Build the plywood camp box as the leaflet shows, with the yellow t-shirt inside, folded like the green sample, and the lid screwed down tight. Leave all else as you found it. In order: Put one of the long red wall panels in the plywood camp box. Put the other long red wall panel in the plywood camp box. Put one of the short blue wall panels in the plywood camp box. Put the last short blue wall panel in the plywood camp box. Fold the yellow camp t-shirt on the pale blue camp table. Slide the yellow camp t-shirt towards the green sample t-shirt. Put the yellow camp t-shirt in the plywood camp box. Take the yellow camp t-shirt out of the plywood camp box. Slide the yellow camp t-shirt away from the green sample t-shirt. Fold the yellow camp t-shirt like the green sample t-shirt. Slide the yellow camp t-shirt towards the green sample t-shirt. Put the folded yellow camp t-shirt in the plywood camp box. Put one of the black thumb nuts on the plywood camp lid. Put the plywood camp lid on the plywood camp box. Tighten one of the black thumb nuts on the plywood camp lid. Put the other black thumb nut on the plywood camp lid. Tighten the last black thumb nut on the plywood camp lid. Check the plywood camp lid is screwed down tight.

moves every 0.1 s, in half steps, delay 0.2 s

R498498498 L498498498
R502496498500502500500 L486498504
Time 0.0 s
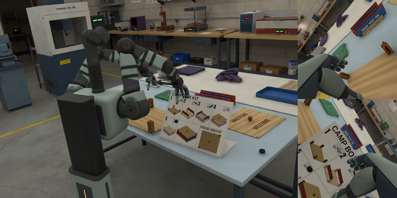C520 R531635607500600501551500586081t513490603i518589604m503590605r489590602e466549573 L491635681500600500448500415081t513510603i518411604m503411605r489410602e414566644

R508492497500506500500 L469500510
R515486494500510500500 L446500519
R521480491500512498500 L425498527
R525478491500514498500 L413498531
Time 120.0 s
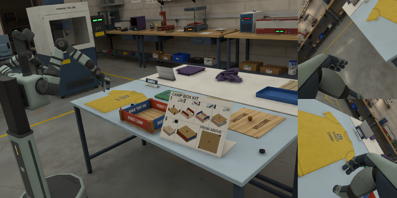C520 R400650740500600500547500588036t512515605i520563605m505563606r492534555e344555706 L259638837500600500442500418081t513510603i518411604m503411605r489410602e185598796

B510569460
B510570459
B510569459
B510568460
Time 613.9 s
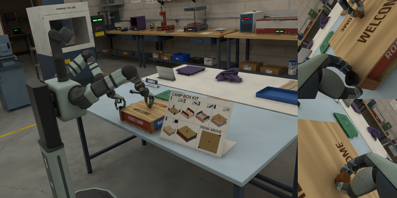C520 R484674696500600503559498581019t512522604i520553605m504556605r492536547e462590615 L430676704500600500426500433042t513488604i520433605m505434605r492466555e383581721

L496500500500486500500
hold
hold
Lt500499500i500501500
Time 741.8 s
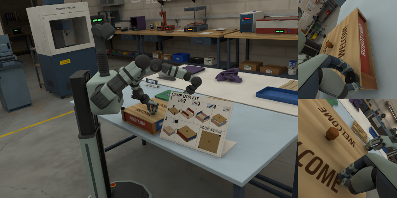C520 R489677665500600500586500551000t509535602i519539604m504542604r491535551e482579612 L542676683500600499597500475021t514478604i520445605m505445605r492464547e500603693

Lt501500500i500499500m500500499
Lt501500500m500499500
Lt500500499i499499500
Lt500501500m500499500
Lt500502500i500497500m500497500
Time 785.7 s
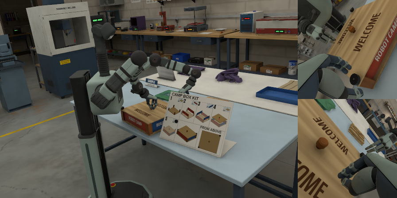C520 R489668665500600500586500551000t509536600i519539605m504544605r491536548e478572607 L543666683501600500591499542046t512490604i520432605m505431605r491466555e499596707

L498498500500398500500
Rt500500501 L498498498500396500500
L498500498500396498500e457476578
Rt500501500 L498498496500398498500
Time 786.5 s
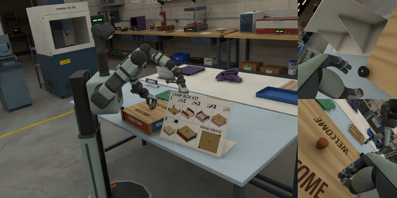C520 R488668665500600500586500551000t509536601i520540605m504544605r491535551e478572607 L542666683500600500461500592046t512490604i520432605m505431605r491466555e484583738

Rm500498499 L500498498500396498500e504476463
L500498498500396500500
L500498498500398500500
L500496498500396498500
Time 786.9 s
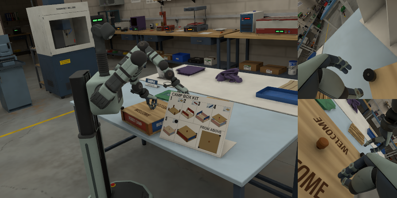C520 R488668665500600500586500551000t509537601i520540605m504544605r491535551e478572607 L542666683500600500408500538046t512490604i520432605m505431605r491466555e481577736

L500498496500410498500
L498498496500428498500
L498498500500456500500
L498500500500482500500
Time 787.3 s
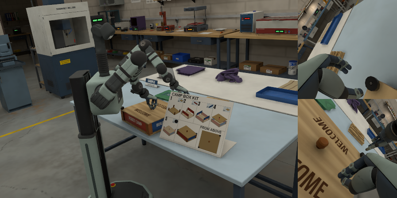C520 R488668664500600500586500551000t509537601i520540605m504544605r491535551e478572607 L543666682501600500405500470046t512490604i520432605m505431605r491466555e485572715

hold
Rt499501501
L498498500
hold
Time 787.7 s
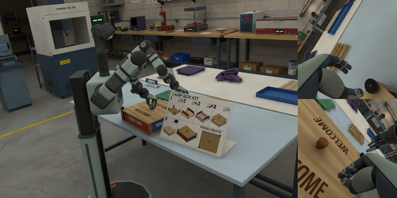C520 R488668665500600500586500551000t509536601i520540605m504544605r491535551e478572607 L543666682501600499410500457046t512490604i520432605m505431605r491466555e487573708

Rt500501500
R498500496
hold
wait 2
R500498498
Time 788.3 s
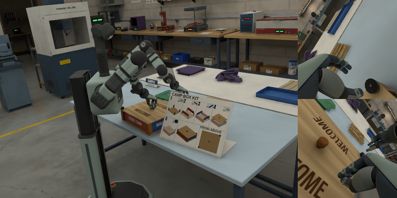C520 R488668664500600500586500551000t509537602i520540605m504544606r491535551e478572606 L543666682501600500410500457046t512490604i520432605m505431605r491466555e487573708

R502498496 B499500501
R502500496500502500500 B498500503
R501500494 B498500504
R503498494500502500500 B497500506
R507498491500502500500 B496500507
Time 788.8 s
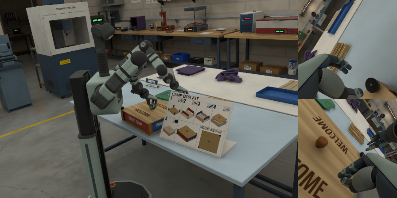C520 R489668664500600500586500551000t509537602i520540605m504544606r491535551e478572606 L542666683501600500410500457046t512490604i520432605m505431605r491466555e486573709

R509500489500504500500 B495500508
R510500487500504500500 B494500509
R512498484500504500500 B494500510
R514498484500504498500 B493501512
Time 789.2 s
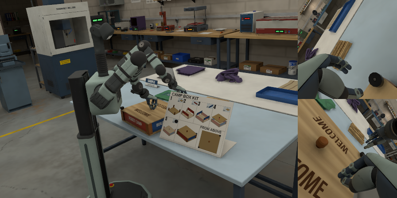C520 R489668664499600500586501551000t509537602i520540605m504544606r491535551e478572606 L540666686501600500411500455046t512490604i520432605m505431605r491466555e483573710

R516500482500506498500e512510478 B493501513
R518500482500506500500e511510476 B492500514
R518498482500506500500e507506477 B491500515
R517498478500506500500t500500499 B490500516
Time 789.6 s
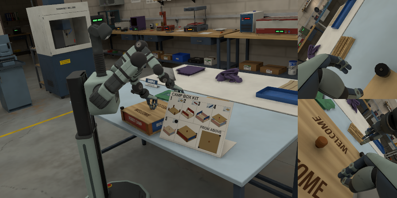C520 R489668664500600500586500551000t509537602i520540605m504544606r491535551e478573605 L535666692501600500412500452046t512490604i520432605m505431605r491466555e478573714

R517500476500508500500 B490500516
R521500475500508500500 B490500518
R523498475500508500500 B489501519
R525498475500508500500 B488501520
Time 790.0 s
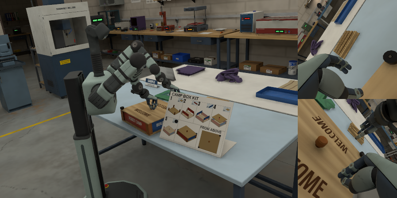C520 R489668663500600500586500551000t509537601i520540605m504544606r491535551e477574604 L529666698501600500415500447046t512490604i520432605m505431605r491466555e471573717

R525498473500508500500 B488500520
R525498473500508498500 B488500521
R529500470500510498500 B487500522
R529500470500510500500 B486500523
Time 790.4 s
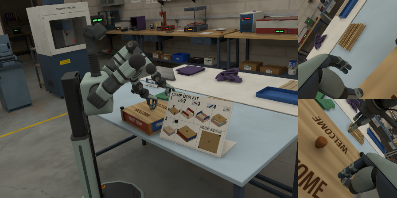C520 R489667664499600500586501551000t509536601i520540605m504544606r491535551e476574602 L521666706501600500418500442046t512490604i520432605m505431605r491466555e462573721

R528498468500510500500 B486500523
R528498468500508500500 B486501523
R530498468500508500500 B486501523
R530500468500510500500 B486500524
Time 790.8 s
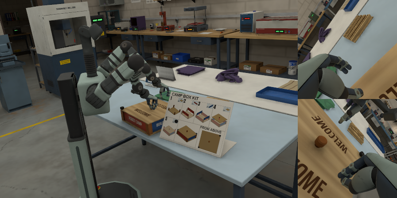C520 R489668663500600500586500551000t509536601i520540605m504544606r491535551e474575601 L511666714501600500422500437046t512490604i520432605m505431605r491466555e452573725

R530500468500510498500 B486500525
R530498468500510498500 B486500525
R530498468500510500500t499501501e504512465 B485501524
R530498468500510500500e506514465 B485501524
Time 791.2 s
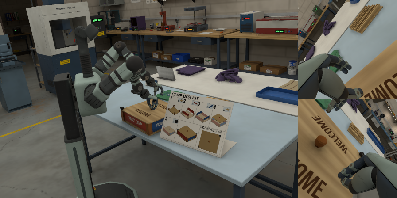C520 R489668664500600500586500551000t509536601i520540605m504544606r491535551e472576599 L500666722501600500427500431046t512490604i520432605m505431605r491466555e440573729

R532500466500512500500e504512467 B485500525
R530498466500510500500e500510470 B486500525
R530498466500510500500e500510470 B486500525
R532498468500510500500t500501499 B485500525
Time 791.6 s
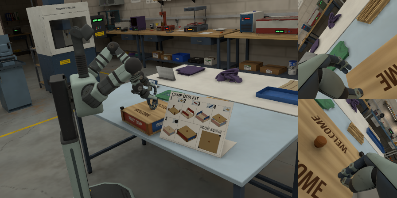C520 R489668663500600500586500550000t509537602i520540605m504544606r491535551e470578597 L488666729501600500433500426046t512490604i520432605m505431605r491466555e428573731

R530500468500510500500 B485500524
R528498468500510498500 B486501524
R528496468500510498500 B487501523
R531498470498510500500 B486500524
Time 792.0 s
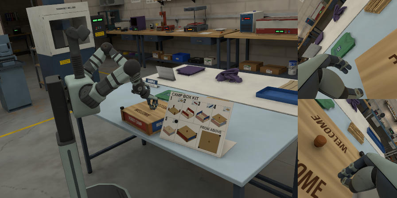C520 R489668663499600500586500551000t509537602i520540605m504544606r491535551e468580595 L476666735501600500438500421046t512490604i520432605m505431605r491466555e415573733

R529500472498508500500 B486500523
R527500471500508500500 B487500522
R525498471500508500500 B488500521
R525498473500510500500 B488500520
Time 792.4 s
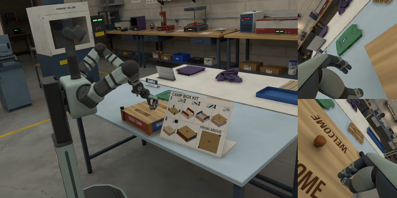C520 R490668664500600500586501551000t509537602i520540605m504544606r491535551e466581595 L464666740501600500444500417046t512490604i520432605m505431605r491466555e404573734

R525498475500508498500 B488501520
R523498475500508498500 B489501519
R519498478500508500500 B489500518
R519500478500506500500e504514479 B490500517
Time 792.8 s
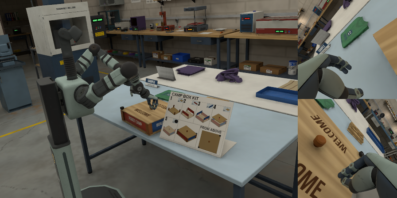C520 R490668664500600500586500551000t509537602i520540605m504544606r491535551e464582594 L453666744501600500449500414046t512490604i520432605m505431605r491466555e393573734

R519500478500506500500 B490500516
R518498480500506500500 B491500515
R518498482500506500500 B492500514
R514498484500506500500 B493501513
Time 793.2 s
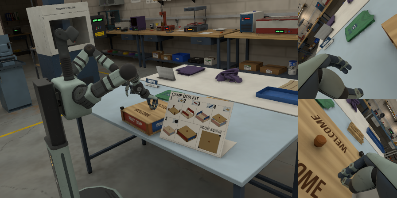C520 R490668663500600500586501551000t509537602i520540605m504544606r491535551e463584593 L444666746501600500454500411046t512490604i520432605m505431605r491466555e385573733

R514500486500506500500 B493501512
R510498487 B494500510
R510498487500504498500 B494500509
R509498489 B495500508
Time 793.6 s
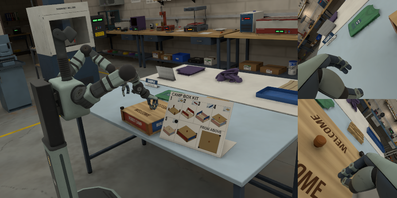C520 R490668664499600500586501550000t509537602i520540605m504544606r491535551e462585593 L437666748501600500457500410046t512490604i520432605m505431605r491466555e378573733

R507498491500502500500 B496500507
R505498493500502500500 B497500506
R503498496500502500500 B497500505
R502498498
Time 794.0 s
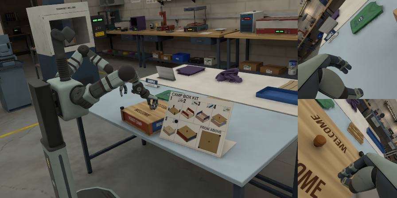C520 R490668663500600500586500551000t509537602i520540605m504544606r491535551e461586592 L433666748501600500459501409046t512490604i520432605m505431605r491466555e374573732

B499500501
hold
hold
hold
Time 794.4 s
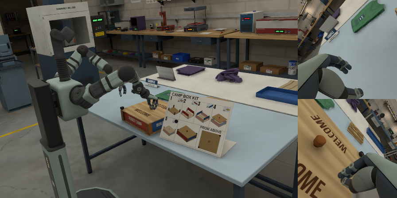C520 R490668663500600500586500551000t509537602i520540605m504544606r491535551e461586592 L432666749501600500460500408046t512490604i520432605m505431605r491466555e372573732

R493498511500494500500 L497500488500504500500
R489498524500488500500 L497502476500508500500
R482498538500480500500 L499504462500512500500
R478498549500474500500 L500506452500516500500
R478498553500472500500 L500506448500518500500
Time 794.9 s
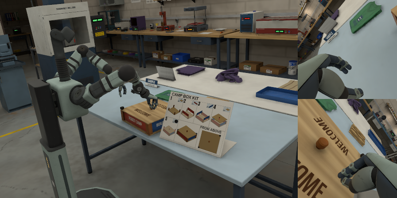C520 R489668666500600500584500555000t509537602i520540605m504544606r491535551e461586593 L432666746501600500457500410046t512490604i520432605m505431605r491466555e372572731

R478498555500472500500 L500508448500518500500
R476498555500472500500 L500508448500518500500
R476498555500472500500 L500506448500518500500
R478498553502472500500 L500506448498518500500
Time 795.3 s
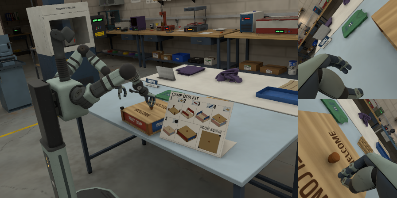C520 R485668677500600500571501570000t509537602i520540605m504544606r491535551e462586600 L432668736500600500446501416046t512490604i520432605m505431605r491466555e374571728

R476498553502472500500 L500506446498518500500
R476498553500472500500 L500506448500516500500
R478500553500472500500e505512538 L500506448500518500500
R480508551502474500500e505518538 L500506448500518500500
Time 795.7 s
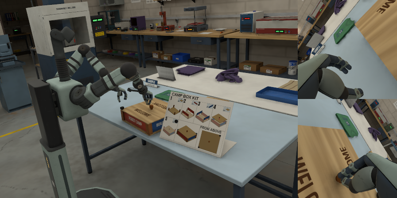C520 R480667689500600500555500584000t509537602i520540605m504544606r491535551e462586607 L432669724500600500435500424046t512490604i520432605m505431605r491466555e377571724

R481520545500478500500e505520540 L500508448500518500500
R486532536500484500500e507526537 L500506448500518500500
R491542525502490500500 L500506450500516500500
R495542511 L499506458500514500500
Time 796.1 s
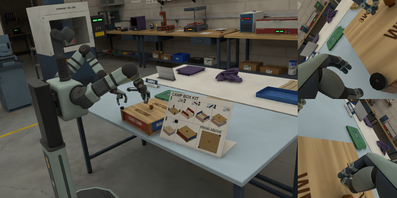C520 R476670700500600500537500593000t509537602i520540605m504544606r491535551e463589615 L433671713500600500426500433046t512490604i520432605m505431605r491466555e380571719

R496530502 L498504470500510500500
R496514500 L498500484
L497500494498502498500
hold
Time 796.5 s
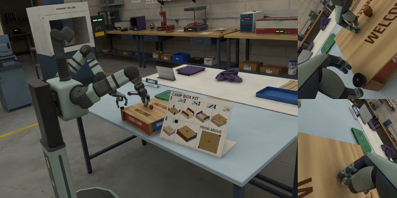C520 R476677704500600501533499594000t509536602i519540605m504543605r491535551e464593619 L433672704500600501419500441046t512490604i520432605m505431605r491466555e383571715

hold
hold
Rt500501499
L498498502
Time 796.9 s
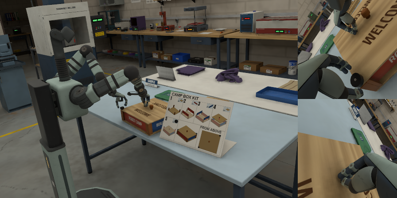C520 R476677704500600501533499594000t509536602i519539604m504543604r491535551e464594620 L433673703500600500419500442046t512490604i520432605m505431605r491466555e383571715

Rm500500501
hold
hold
Rm500501500
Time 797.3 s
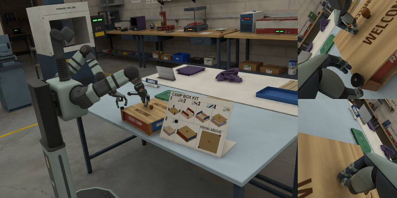C520 R476677704500600501533499594000t509535601i519539604m504542604r491535551e464594620 L433672703500600500419500442046t512490604i520432605m505431605r491466555e383571715

hold
hold
hold
hold
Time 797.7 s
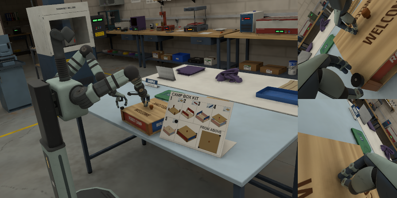C520 R476677704500600501533499594000t509535601i519539604m504543604r491535551e464594620 L433672703500600500419500442046t512490604i520432605m505431605r491466555e383571715

hold
Rt500501500m500500501
hold
hold
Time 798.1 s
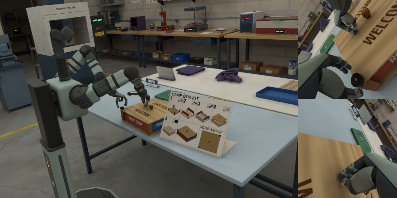C520 R476677704500600501533499594000t509535601i519539604m504543604r491535551e464594620 L433672703500600500419500442046t512490604i520432605m505431605r491466555e383571715

Rt500501499
hold
hold
hold
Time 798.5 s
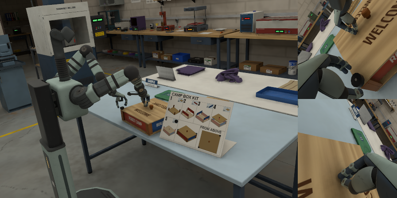C520 R476677704500600501533499594000t509535601i519539604m504543604r491535551e464594620 L433672703500600500419500442046t512490604i520432605m505431605r491466555e383571715

hold
hold
hold
hold
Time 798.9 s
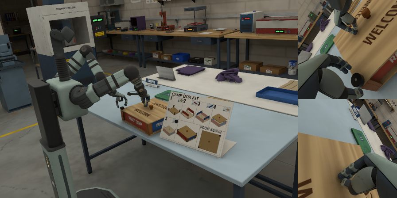C520 R476677704500600501533499594000t509535601i519539604m504543604r491535551e464594620 L433672703500600500419500442046t512490604i520432605m505431605r491466555e383571715

hold
hold
hold
hold
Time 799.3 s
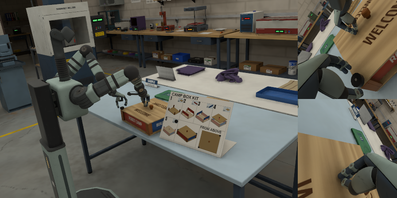C520 R476677704500600501533499594000t509535601i519539604m504543604r491535551e464594620 L433672703500600500419500442046t512490604i520432605m505431605r491466555e383571715

hold
hold
hold
hold
